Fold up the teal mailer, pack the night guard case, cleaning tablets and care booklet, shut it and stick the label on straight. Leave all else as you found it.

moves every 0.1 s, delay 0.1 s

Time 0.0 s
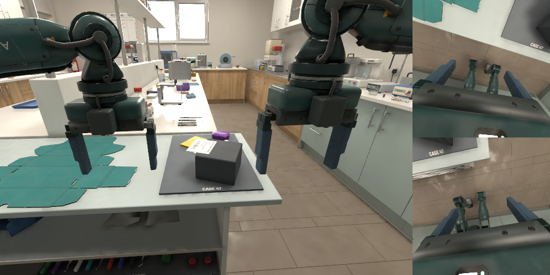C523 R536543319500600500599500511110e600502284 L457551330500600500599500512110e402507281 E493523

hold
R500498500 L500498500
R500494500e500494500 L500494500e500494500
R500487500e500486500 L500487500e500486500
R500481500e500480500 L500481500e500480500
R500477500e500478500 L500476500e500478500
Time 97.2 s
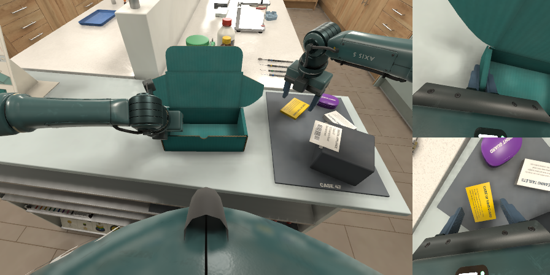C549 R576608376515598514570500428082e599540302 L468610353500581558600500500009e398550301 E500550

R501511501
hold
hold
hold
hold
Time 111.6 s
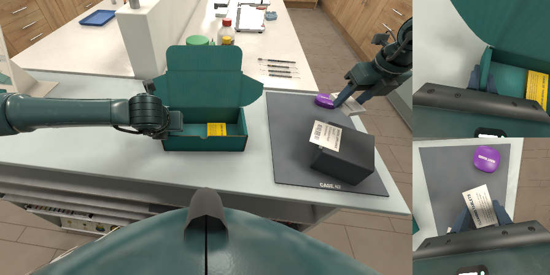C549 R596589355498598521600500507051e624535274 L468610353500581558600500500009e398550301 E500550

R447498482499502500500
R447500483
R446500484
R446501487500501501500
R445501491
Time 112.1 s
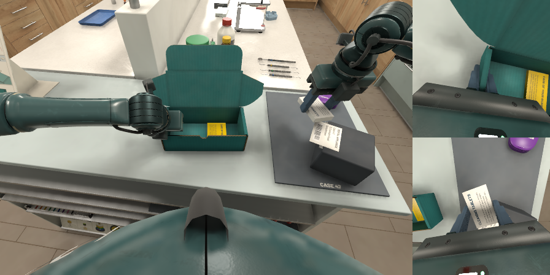C549 R568586346500598521600500504051e619532281 L468610353500581558600500500009e398550301 E500550

R444500496499502500500
R444500499
R444500502500501501500e464493532
R444500503500501501500
R445500504
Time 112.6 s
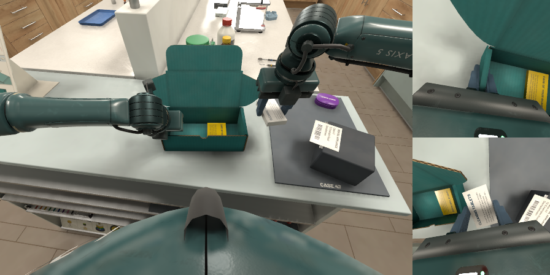C549 R535587345500598521600500501051e599530301 L468610353500581558600500500009e398550301 E500550

R445503504500501500500
R447508505500502501500
R453512504
R472509502
R490504501
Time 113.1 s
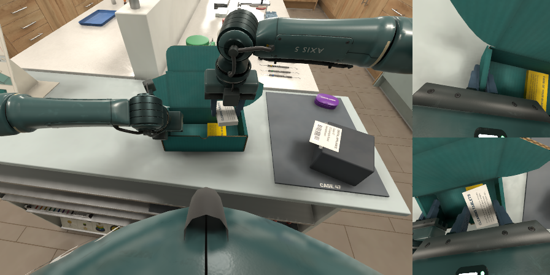C549 R510590347500598520600500499051e580531311 L468610353500581558600500500009e398550301 E500550

hold
hold
R500515501500505500500
R500530501500510500500
R500536501500509500500
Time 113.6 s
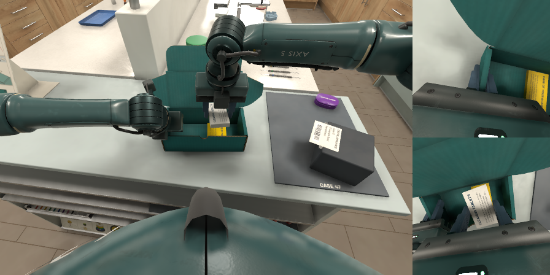C549 R508593348501598521600500496051e577533312 L468610353500581559600500500009e398550301 E500550

R500533502500505500500
R500527502
R500520502500500500515
R500511501
hold
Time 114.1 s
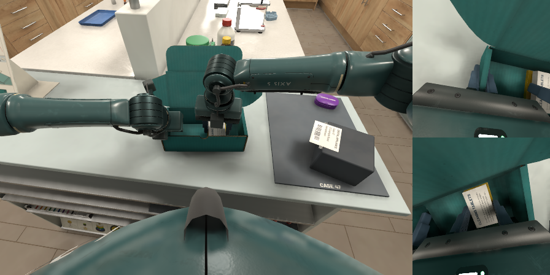C549 R508609348503598520599500488056e575541313 L468610353500581558600500500009e398550301 E500550

hold
hold
hold
R500477500
R502455500500500500530
R512450500
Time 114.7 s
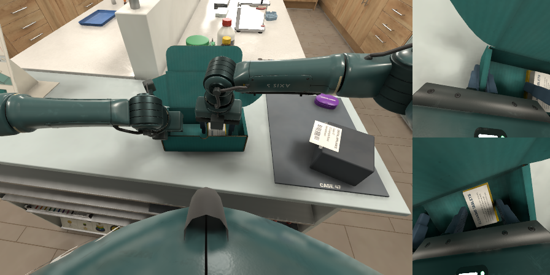C549 R508603348502598521599500488066e576537312 L468610353500581558600500500009e398550301 E500550

R525460498
R539475497
R549488496
R553496495e543495477
R553499497
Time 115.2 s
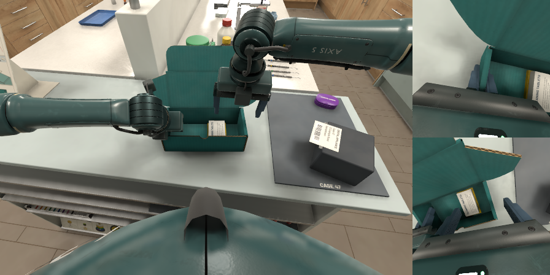C549 R523589347502598520599500488096e590531307 L468610353500581558600500500009e398550301 E500550

R552500502
R552501507500501499500
R551500513500502499500
R550500519500504499500
R547500525500505500500
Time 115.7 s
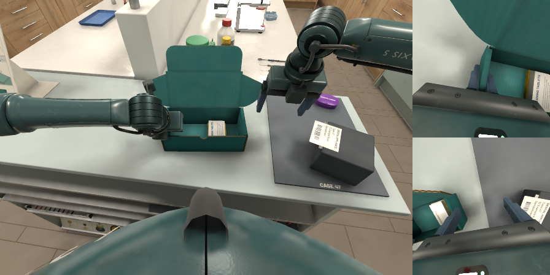C549 R551588348503598520599500487096e609531293 L468610353500581558600500500009e398550301 E500550

R545501529500505500500
R543501531500505500500
R543500531501505499500
R543500531501505499500
R543500531500505500500
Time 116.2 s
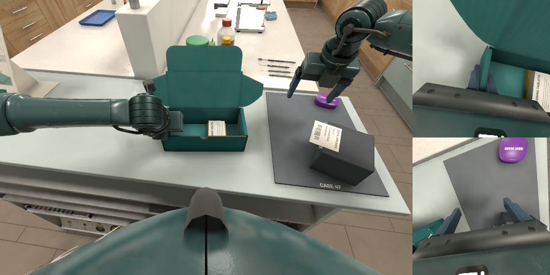C549 R577588365505598520597500477096e613534290 L468610353500581558600500500009e398550301 E500550

R543501531500505500500
R542503531500505499500
R539510529501504499500
R533516525501503500500
R521513515
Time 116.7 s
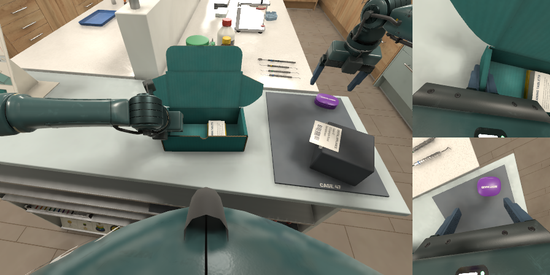C549 R598590379506598519595500470096e608535295 L468610353500581558600500500009e398550301 E500550

R507505506
hold
hold
hold
hold
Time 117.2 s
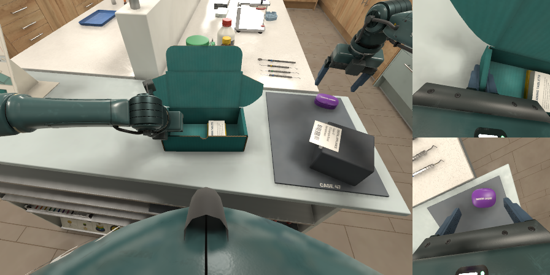C549 R603593382506598520595500468096e605537297 L468610353500581558600500500009e398550301 E500550

R499500501
hold
R499500501
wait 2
R502514501500504500500
R504528502500508500500
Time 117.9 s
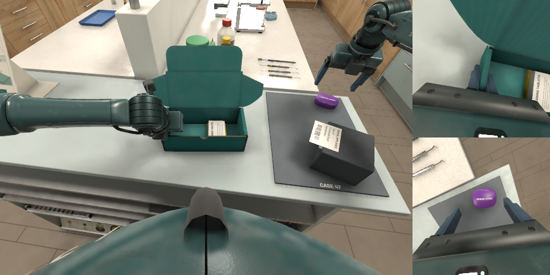C549 R603593383506598520595500468096e605538298 L468610353500581558600500500009e398550301 E500550

R504533501500508500500
R503529501500506500500
R502524500
R500518500
R500510500
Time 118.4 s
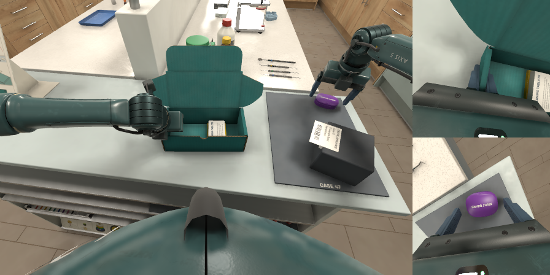C549 R605607383509598519591500458096e603544299 L468610353500581558600500500009e398550301 E500550

hold
hold
hold
R500500501500500500497
R500500500500500500496
R499500500500500500497
